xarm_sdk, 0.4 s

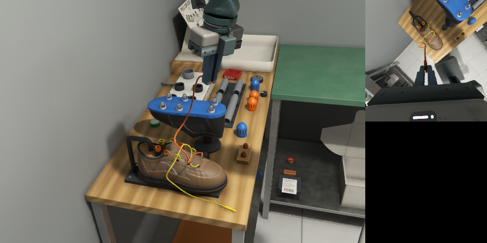R 550 126 429, 17 4 -98, -36 -93 -10, 7. Camera 184 746 786, 49 -68 -55, -83 -55 -6
arm.set_servo_cartesian([550.4, 125.5, 429.4, -174.3, -8.5, -22.1])
arm.set_gripper_position(54)

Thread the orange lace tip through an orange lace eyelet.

arm.set_servo_cartesian([544.5, 106.0, 306.9, -176.9, -6.3, -9.7])
arm.set_gripper_position(3)
